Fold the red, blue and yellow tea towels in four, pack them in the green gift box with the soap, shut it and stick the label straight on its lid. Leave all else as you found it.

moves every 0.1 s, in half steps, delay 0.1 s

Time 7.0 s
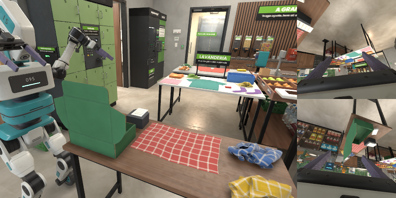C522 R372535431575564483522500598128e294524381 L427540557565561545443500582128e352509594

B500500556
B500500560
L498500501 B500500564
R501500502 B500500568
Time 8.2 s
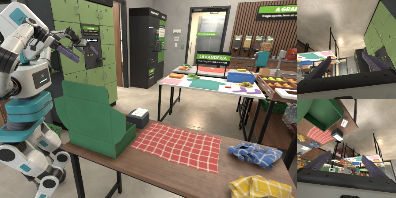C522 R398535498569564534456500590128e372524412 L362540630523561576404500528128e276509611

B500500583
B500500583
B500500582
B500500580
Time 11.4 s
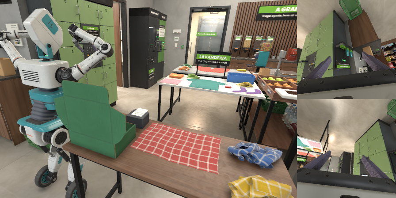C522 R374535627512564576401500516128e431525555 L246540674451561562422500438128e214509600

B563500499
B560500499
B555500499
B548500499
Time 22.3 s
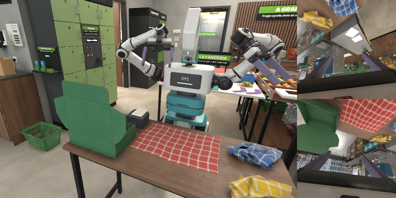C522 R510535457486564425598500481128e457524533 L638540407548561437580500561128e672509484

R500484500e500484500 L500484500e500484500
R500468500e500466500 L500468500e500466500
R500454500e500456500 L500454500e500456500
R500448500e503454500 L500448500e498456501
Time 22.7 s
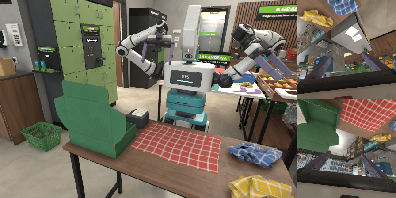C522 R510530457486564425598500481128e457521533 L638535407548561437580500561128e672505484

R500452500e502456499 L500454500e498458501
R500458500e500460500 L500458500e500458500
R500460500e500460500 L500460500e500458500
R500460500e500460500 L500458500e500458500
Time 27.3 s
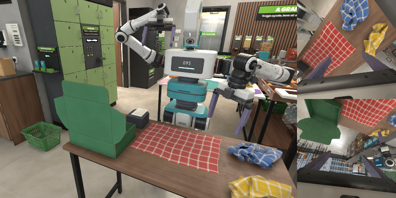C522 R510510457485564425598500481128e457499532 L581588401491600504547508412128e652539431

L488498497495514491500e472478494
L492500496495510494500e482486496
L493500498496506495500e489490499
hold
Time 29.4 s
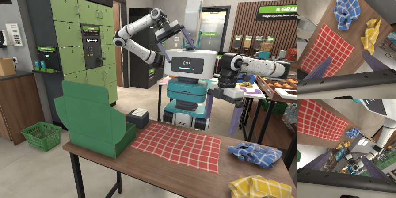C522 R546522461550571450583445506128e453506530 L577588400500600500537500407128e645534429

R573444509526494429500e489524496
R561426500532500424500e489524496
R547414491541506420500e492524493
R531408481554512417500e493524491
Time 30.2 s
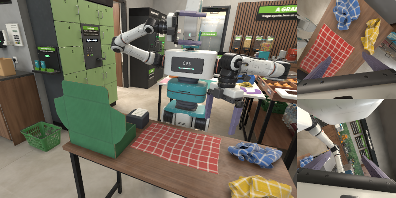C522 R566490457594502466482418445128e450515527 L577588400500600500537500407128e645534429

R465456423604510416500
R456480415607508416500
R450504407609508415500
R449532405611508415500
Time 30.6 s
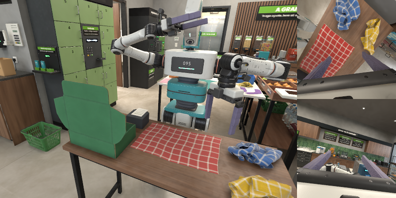C522 R557480438580476446448517416128e450519523 L577588400500600500537500407128e645534429

R450560410614508416500
R453586417614510416500e502520483
R460612430614514418500e501528479
R468634446612516422500e502520483
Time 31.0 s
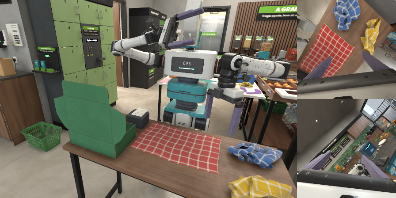C522 R548493420564485425478590463128e451521521 L577588400500600500537500407128e645534429

R474646467610520427500e505512486
R478658484612528432500
R472664497611536444500
R464654503600542460500
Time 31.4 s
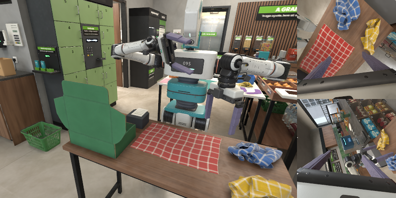C522 R541529412551528418540576551128e452526516 L577588400500600500537500407128e645534429

R454630506582542479500e518502471
R445604508568540495500e519502470
R441586513558536503500e522496470
R444572519553534507500e524498469
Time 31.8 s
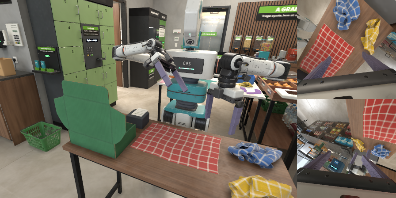C522 R530556414534567434568531566128e456526510 L577588400500600500537500407128e645534429

R447560526547530509500e523496472
R453552534545528508500e520496477
R460542539542526508500e522498476
R466534541540522509500e522500476
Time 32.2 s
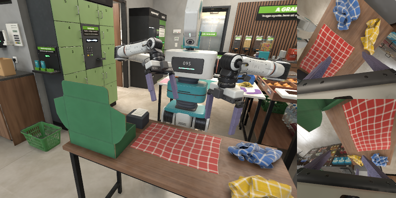C522 R520568419519587454580513558128e459526506 L577588400500600500537500407128e645534429

R469526542536520510500e520500480
R475520543532518508500e518500481
R480514539529516508500e515500486
R482508535526514507500e515500486
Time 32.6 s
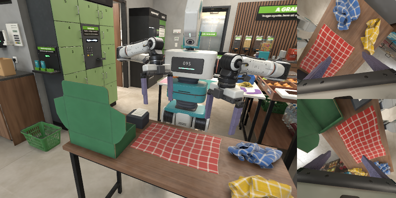C522 R513575430507598480589503546128e464526500 L577588400500600500537500407128e645534429

R485506532522512506500e513500487
R488504527518508504500e510502490
R492502522514506505500
R495500517511504504500
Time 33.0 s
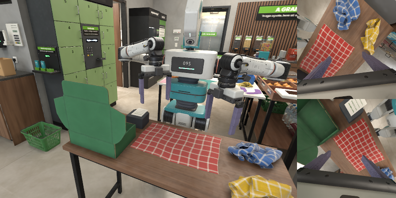C522 R510576436502600496592500539128e466527498 L577588400500600500537500407128e645534429

R496500511507504502500
hold
hold
hold
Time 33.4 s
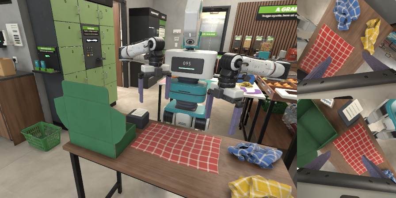C522 R509576438500600500593500536128e467526498 L577588400500600500537500407128e645534429

R486528495501500502483 L499522496500500500483
R473558491501500502466 L498542491500500500466
R465570487 L497552490
R466568489500498500460 L499550488500500500460
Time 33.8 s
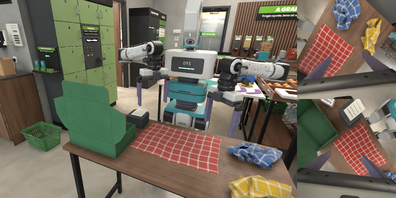C522 R505584437500600501593500536112e464532499 L577594399500600500537500407105e645537429

R469566489500498500476 L497548490
R469566489500500500477 L497548490498500501484
R467566490 L499550488
R467566490497500500483 L499550488500500500483
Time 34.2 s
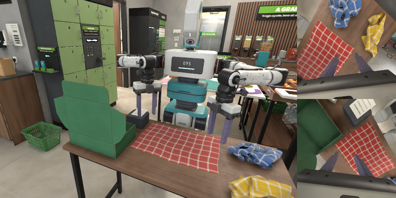C522 R498599434500600501593500537059e462540500 L576605397500600500537500407059e644542429

R466566489 L498550491
R469566489e497524502 L498550491e497514500
R478564492 L500550490
R486560495 L501550492
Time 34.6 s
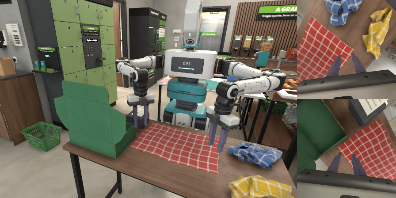C522 R491612432500600500593500537042e461545501 L576615395500600500537500407042e643545428

R489560496 L502550493
R489560496 L502552493
R492558496 L504552492
R491556495 L503550495
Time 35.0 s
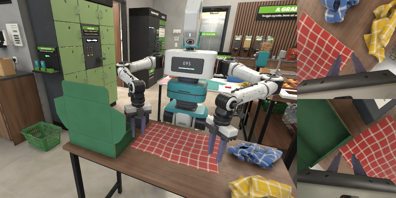C522 R488627431500600500593500537042e461553501 L576628393500600500537500407042e641552428

R495542497 L502538496
R497528500 L502526499
R498520501 L500520500
R500518500 L500520500
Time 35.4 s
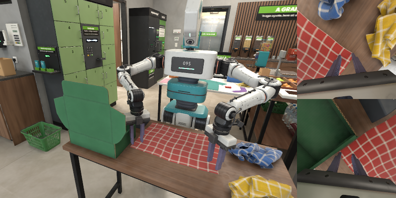C522 R487636431500600500593500537042e462557501 L577636392500600500537500407042e641555429

R500512500
hold
R500500500
L500500500
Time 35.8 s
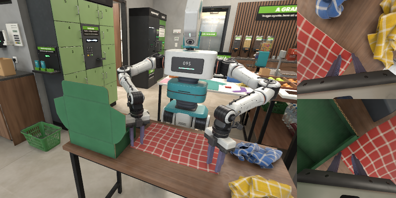C522 R487638431500600500593500537042e463557501 L577638392500600500537500407042e640556429

hold
R500502500 L500504500
R500504500 L500506500
R500506500 L500508500
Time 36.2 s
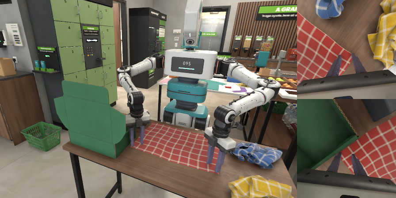C522 R487638431500600500593500537042e463558501 L577639392500600500537500407042e640556429

R500506500 L500508500
R500506500 L500506500
R500506500 L500508500
R500508500
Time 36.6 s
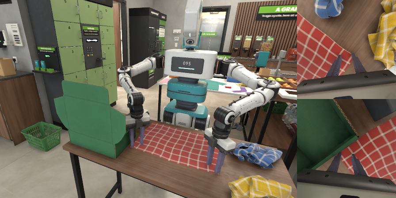C522 R487639431500600500593500537042e463558501 L577639392500600500537500407042e640556429

R500508500501500502494 L500508500500500500494
R500510500
hold
hold
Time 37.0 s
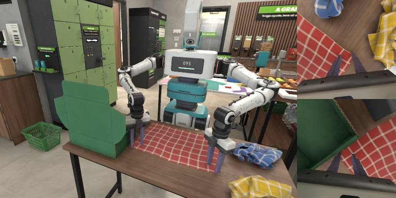C522 R487640431499600500593501537042e463558500 L577639392500600500537500407036e640556429

R500508500
L500508500500500500497
hold
hold
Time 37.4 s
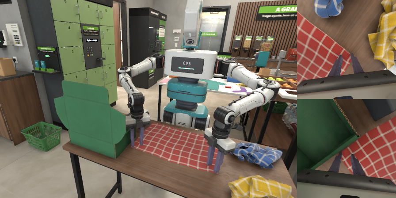C522 R487640431499600500593501537036e463558500 L576639392500600499537500407034e640556429

R498510501502500499494 L501508502502500499496
R501510502 L500508503
R502510503500500500494 L501508504500500500494
R505510503 L501508507
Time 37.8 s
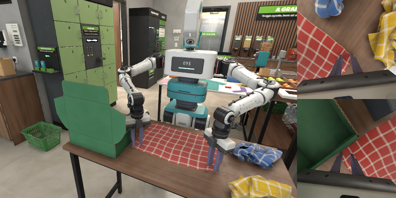C522 R487640431500600500593500537025e463558500 L576639392500600500537500407024e640556429

R507508505502500499493 L501508507502500499494
R508510507 L499508508
R507510505503500500494 L499508508502500499494
R507510505 L499508508
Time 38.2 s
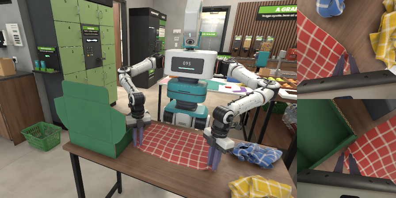C522 R489640431500600500593501537012e463559501 L576639394500600499537500407012e640556429

R507510505502500499496 L501510507500500500496
R509510505 L499510508
R507510505502500499495 L499510508502500499495
R508510507 L499510508
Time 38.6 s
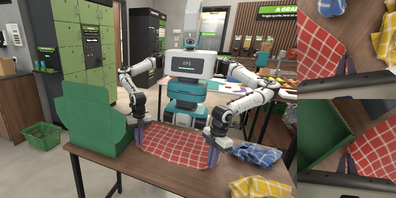C522 R490640432500600500593500537000e463559501 L575639395499600499537499407002e641556429

R507510505 L499510508
R509512505 L500510510
L499508508
R507510505
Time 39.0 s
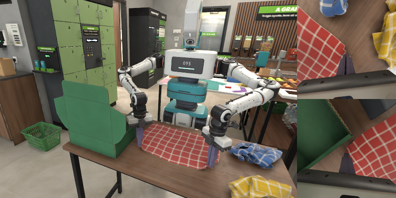C522 R491640432499600500593501537000e463559501 L575639396500600499537499407002e641557429

L501510504
hold
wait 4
R504498505 L501498504
R505486506 L502486506
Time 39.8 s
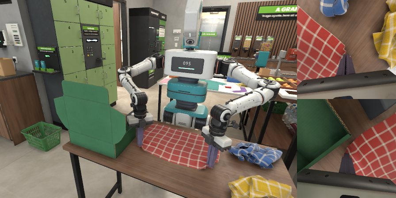C522 R491639433500600500593500537000e463559501 L575639396500600499537500407002e641556429

R502476503 L502474503503500500500
R501472502 L502472503
R498482501 L501484502
hold
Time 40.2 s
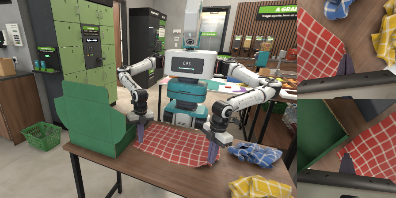C522 R492635433500600500593500537000e462557501 L575635397500600501537501407002e642555429

L498500501
hold
L500500500
R501500502500498500510
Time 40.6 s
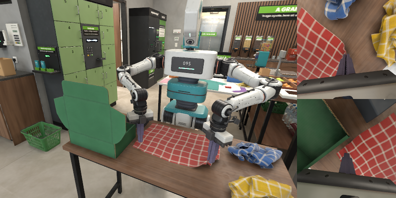C522 R492634433500600500593500537000e462557501 L575634397500600501537501407002e642555429

R501500502500486500500
R498500501500474500521
R497500502500468500500
R497500502500468500530
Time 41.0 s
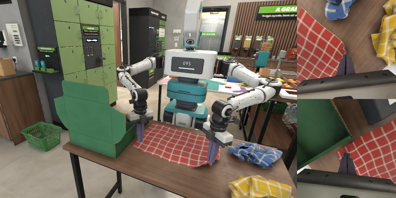C522 R491634434500600500586500552021e462556502 L575634397500600501537501407002e642555429

R497500502500468500500
R497498502500468500511
R497498502500470500500
R498498501500470500510
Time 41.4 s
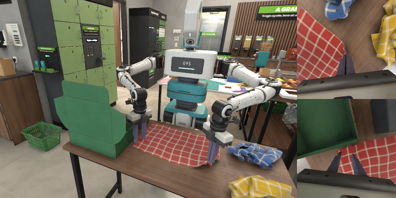C522 R491634434500600500571500571042e461556502 L575634397500600501537501407002e642555429

R498500501500468500500e497492502
R497502502500470500500
R497506502500474500500
R498514501500476500500
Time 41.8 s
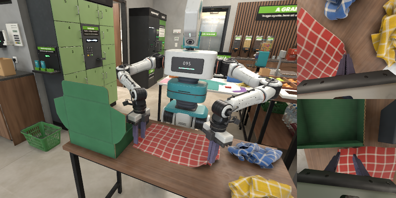C522 R490635435500600500553500585052e461556502 L575634397500600501537501407002e642555429

R500518500500476500500
R502518499500480500500
R500512500500488500500
R500504500
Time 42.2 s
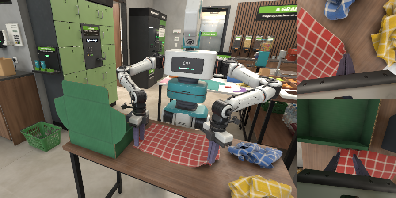C522 R490638435500600501540500592052e461557502 L575634397500600501537501407002e642555429

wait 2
R500502500
R500504500
R500508500
R500508500
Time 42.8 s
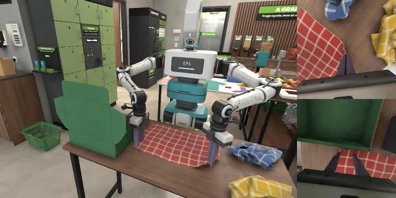C522 R490639435500600500540500592052e461558502 L575634397500600501537501407002e642555429

R500508500
R500508500
R500510500
hold
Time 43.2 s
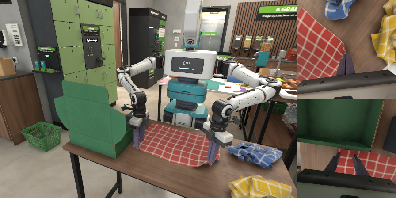C522 R490640435500600500540500592052e461558502 L575634397500600501537501407002e642555429

R500508500500500500494
hold
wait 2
R500506500
hold
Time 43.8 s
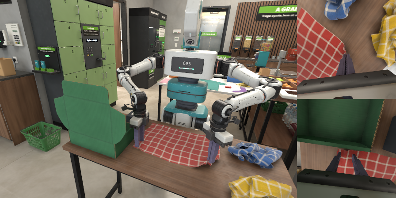C522 R490640434500600500540500592046e461558502 L575634397500600501537501407002e642555429

hold
R500508500
hold
hold
hold
hold
hold
hold
R500506500
hold
R500508500
hold
hold
hold
hold
hold
hold
R500506500
hold
R500508500
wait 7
R500506500
hold
R500508500
hold
